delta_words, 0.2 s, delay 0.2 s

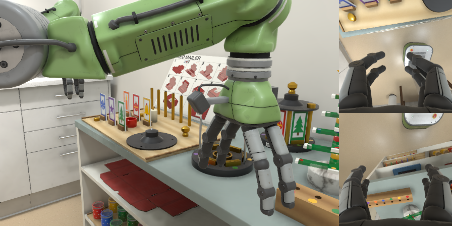R 108 205 408, 0 100 0, -44 0 90, 126, tips 18 -74 147, 18 74 147, -18 74 147, -18 -74 147. L -323 189 993, 0 100 0, 44 0 -90, 47, tips 18 31 146, 18 -31 146, -18 -31 146, -18 31 146. Base. Camera 353, 0 25 97, 100 -1 0

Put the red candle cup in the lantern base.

R right 1 down 1 away 2 tipaway 0 L right 1 down 1 away 2 tipaway 0 close 1t500500500i500501500m500501500r500499500 B592550456
